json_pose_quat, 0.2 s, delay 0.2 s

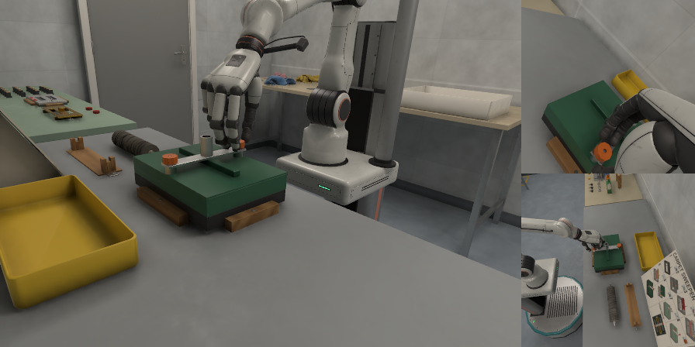R 519 94 936, 0 -1 -100, 94 34 -1, 43, tips 21 34 176, 34 99 178, 9 98 178, -14 57 94, -30 56 84. Camera 1016 686 1145, -65 -67 -35, -73 68 4
{"arm": {"position": [0.519, 0.094, 0.936], "rotation": [0.001, 0.575, 0.818, -0.004], "gripper": 0.043, "thumb": [0.021, 0.034, 0.176], "index": [0.034, 0.099, 0.178], "middle": [0.009, 0.098, 0.178], "ring": [-0.014, 0.057, 0.094], "little": [-0.030, 0.056, 0.084]}}

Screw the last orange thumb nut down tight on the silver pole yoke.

{"arm": {"position": [0.521, 0.094, 0.937], "rotation": [-0.001, 0.419, 0.908, 0.002], "gripper": 0.042, "thumb": [0.022, 0.034, 0.177], "index": [0.033, 0.099, 0.178], "ring": [-0.014, 0.057, 0.093]}}
